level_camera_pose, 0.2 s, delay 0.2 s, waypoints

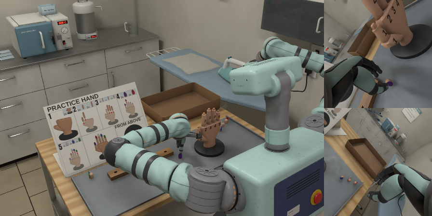R 371 607 1313, 0 100 0, -61 0 79, 28, tips 13 19 104, 18 60 105, 3 60 105. L 57 819 1109, 0 100 0, 3 0 -100, 28, tips 13 -19 104, 18 -60 106, 4 -60 105. Base. Camera 881, -1 49 87, 100 3 0
R593652578500600500439500579028t500500500i500500500m500500500 L514705527500600500503500400028t500500500i500500500m500500500 B500500500

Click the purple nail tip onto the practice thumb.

Rm500501500 L514710528500600500514500401027t499500500m499500500 B501499500
